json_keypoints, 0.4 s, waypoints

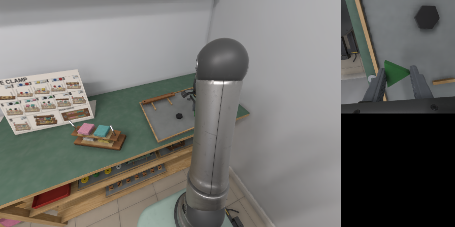R 454 -235 845, 0 0 -100, 100 -5 0, 36. Base. Camera 7 118 1392, 64 -28 -71, -39 -92 0
{"arm": {"points": [453.8, -235.4, 965.1, 425.4, -233.5, 845.2, 481.6, -236.5, 845.1]}, "base": [0.0, 0.0, 0.000]}

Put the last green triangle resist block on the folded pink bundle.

{"arm": {"points": [479.4, -95.5, 1005.6, 455.6, -91.4, 885.6, 502.9, -99.7, 885.6]}, "base": [0.0, 0.2, 0.000]}
